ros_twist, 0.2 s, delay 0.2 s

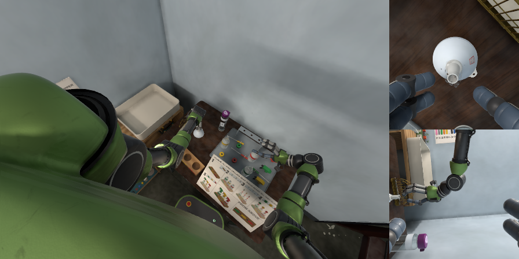R 541 -105 333, -1 100 2, -2 -2 100, 103, tips 0 -61 145, 12 59 147, -12 60 146. L 626 305 124, -1 -6 -100, 86 52 -4, 40, tips 0 29 145, 12 -28 146, -12 -27 147. Base. Camera 93 34 1043, 45 26 -86, 50 -87 0

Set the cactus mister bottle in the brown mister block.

right_twist: {linear: {x: 0.000, y: 0.000, z: 0.000}, angular: {x: 0.00, y: 0.00, z: 0.00}}
right_gripper: {position: 0.105}
right_thumb: {thumb_x: 0.000, thumb_y: 0.000, thumb_z: 0.000}
right_index: {index_x: 0.000, index_y: 0.000, index_z: 0.000}
right_middle: {middle_x: 0.000, middle_y: 0.000, middle_z: 0.000}
left_twist: {linear: {x: 0.000, y: 0.000, z: 0.000}, angular: {x: 0.00, y: 0.00, z: 0.00}}
left_gripper: {position: 0.040}
left_thumb: {thumb_x: 0.000, thumb_y: 0.000, thumb_z: 0.000}
left_index: {index_x: 0.000, index_y: 0.000, index_z: 0.000}
left_middle: {middle_x: 0.000, middle_y: 0.000, middle_z: 0.000}
cmd_vel: {linear: {x: 0.000, y: 0.000}, angular: {z: 0.00}}
